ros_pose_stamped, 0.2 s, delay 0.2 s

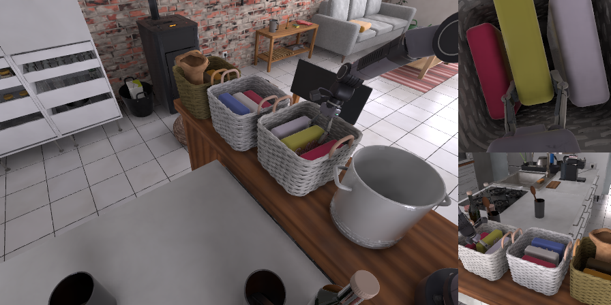R 315 -439 1142, 31 28 -91, 66 -76 0, 49. Camera 479 195 1624, 14 -71 -69, -98 -18 -1
pose: {position: {x: 0.3154, y: -0.4393, z: 1.1417}, orientation: {x: -0.915, y: -0.341, z: -0.200, w: 0.076}}
gripper: {position: 0.0487}

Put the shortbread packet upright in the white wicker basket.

pose: {position: {x: 0.3160, y: -0.4387, z: 1.1401}, orientation: {x: -0.915, y: -0.342, z: -0.200, w: 0.075}}
gripper: {position: 0.0637}
